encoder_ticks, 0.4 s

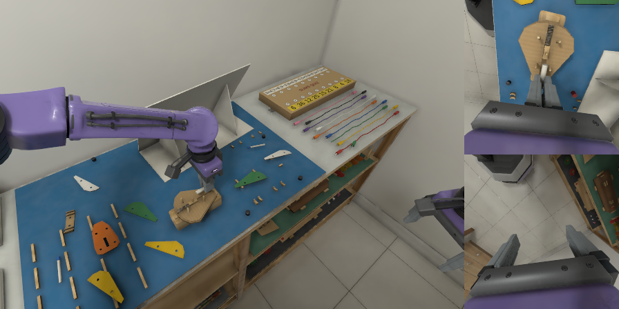R joints 147 103 44 128 39 132 -122, 360 -401 146, -1 0 -100, 97 22 -1, 94. L joints 122 24 51 97 -40 -76 28, 502 98 109, 0 0 -100, 77 64 0, 9. Torso joints 725. Base. Camera 130 5 622, 69 4 -72, 6 -100 0
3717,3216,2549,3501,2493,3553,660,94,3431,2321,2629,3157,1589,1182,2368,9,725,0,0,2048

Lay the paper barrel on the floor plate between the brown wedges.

3716,3217,2551,3502,2492,3554,659,94,3402,2308,2608,3160,1544,1234,2367,6,725,0,0,2048
